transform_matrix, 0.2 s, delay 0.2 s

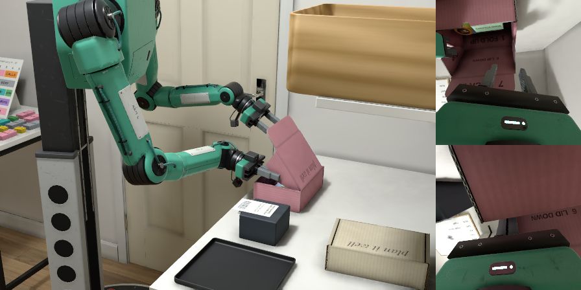R 554 10 103, 90 -42 -13, 43 90 6, 2. L 547 219 187, 80 -32 -50, 48 84 24, 50. Base. Camera 546 -1505 749, -11 93 -34, 99 12 1
right matrix: -0.095 0.431 0.897 0.554 0.114 0.900 -0.420 0.010 -0.989 0.062 -0.135 0.103; gripper: 0.002
left matrix: -0.349 0.483 0.803 0.547 0.435 0.842 -0.318 0.219 -0.830 0.238 -0.504 0.187; gripper: 0.050
base: 0.000 0.000 0.000

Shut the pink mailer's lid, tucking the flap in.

right matrix: -0.088 0.431 0.898 0.554 0.111 0.900 -0.421 0.010 -0.990 0.063 -0.127 0.103; gripper: 0.000
left matrix: -0.295 0.617 0.730 0.541 0.675 0.675 -0.298 0.212 -0.676 0.404 -0.616 0.213
